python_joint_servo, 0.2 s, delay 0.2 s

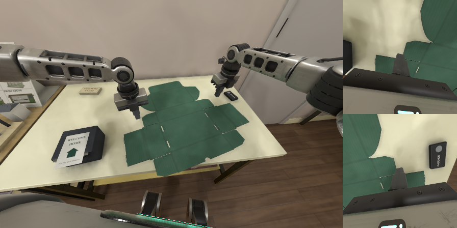R joints 87 18 -97 48 94 -76 1, 615 -161 60, 9 5 -99, 48 -88 0, 0. L joints 99 48 -111 110 90 -74 89, 415 202 58, 0 1 -100, 48 -88 -1, 0. Torso joints 348. Base. Head 8 49. Camera 117 11 438, 65 9 -75, 14 -99 0
right.servo_j([1.525, 0.318, -1.702, 0.840, 1.635, -1.329, 0.017])
right.gripper.move(0.000)
left.servo_j([1.723, 0.840, -1.945, 1.915, 1.577, -1.297, 1.561])
left.gripper.move(0.000)
torso.move(0.348)
base.move(0.000, 0.000, 0.000)
head.move(0.139, 0.852)

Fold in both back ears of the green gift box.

right.servo_j([1.471, 0.308, -1.702, 0.821, 1.612, -1.283, 0.012])
left.servo_j([1.660, 0.822, -1.964, 1.888, 1.522, -1.245, 1.568])
